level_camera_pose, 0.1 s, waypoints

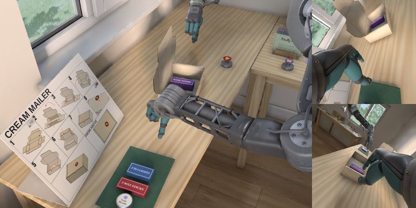R 150 719 1247, -8 94 -33, -28 -34 -90, 16, tips 16 25 125, 16 68 125, 6 44 74, -10 41 66. L -13 773 770, -17 98 -4, 22 0 -98, 41, tips 15 -9 125, 15 -85 125, 6 -43 74, -10 -40 66. Base. Camera 873, -2 66 75, 100 2 0
R538680562492594467472466410016t500500500i500500500m500500500r500500500 L497693443483598496522500402041t500500500i500500500m500500500r500500500 B500500500

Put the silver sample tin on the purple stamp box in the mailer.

R538680562493595468472468410017i499500501 L490695428483598495530500405041t499501500
